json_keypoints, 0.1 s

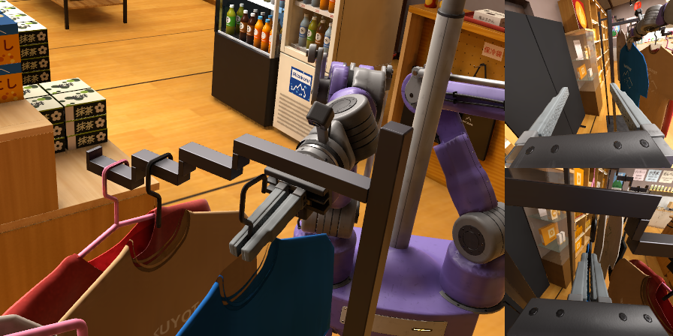R 685 -289 1396, 86 -43 -28, -45 -89 0, 5. L 339 190 1345, 91 -42 -7, -42 -90 -8, 80. Camera 1274 -231 1797, -88 -9 -46, -14 99 8
{"right": {"points": [581.6, -237.6, 1429.6, 690.2, -278.1, 1396.2, 679.2, -300.1, 1396.2]}, "left": {"points": [230.1, 239.5, 1353.1, 317.8, 144.3, 1341.2, 359.9, 234.7, 1348.9]}}

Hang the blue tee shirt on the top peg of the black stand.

{"right": {"points": [598.1, -245.7, 1451.1, 705.7, -288.3, 1418.1, 696.8, -306.3, 1418.1]}, "left": {"points": [230.1, 240.0, 1353.2, 317.7, 144.8, 1341.3, 359.9, 235.1, 1349.0]}}
